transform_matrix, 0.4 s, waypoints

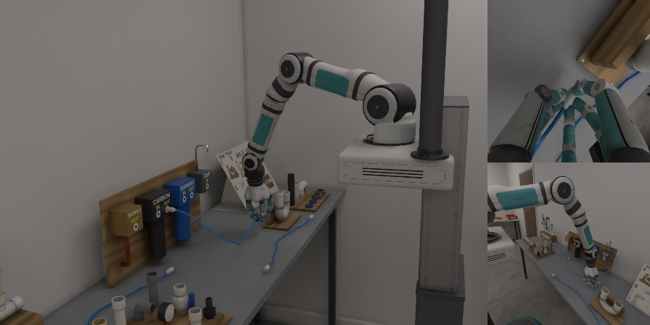R 579 -280 74, 0 -21 -98, -96 27 -5, 11, tips 0 -13 146, 21 -8 145, 7 11 146, -8 12 146, -14 -6 146. Base. Camera -102 1436 711, 39 -90 -22, -92 -39 -4
matrix: -0.271 -0.962 -0.005 0.579 -0.941 0.266 -0.210 -0.280 0.204 -0.052 -0.978 0.074; gripper: 0.011; thumb: 0.000 -0.013 0.146; index: 0.021 -0.008 0.145; middle: 0.007 0.011 0.146; ring: -0.008 0.012 0.146; little: -0.014 -0.006 0.146
base: 0.000 0.000 0.000

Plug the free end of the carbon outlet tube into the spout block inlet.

matrix: 0.062 -0.993 0.100 0.593 -0.913 -0.097 -0.397 -0.274 0.404 -0.067 -0.912 0.120; gripper: 0.048; thumb: 0.000 0.025 0.110; index: -0.026 0.008 0.095; middle: -0.022 -0.030 0.086; ring: 0.020 -0.028 0.088; little: 0.033 0.011 0.088
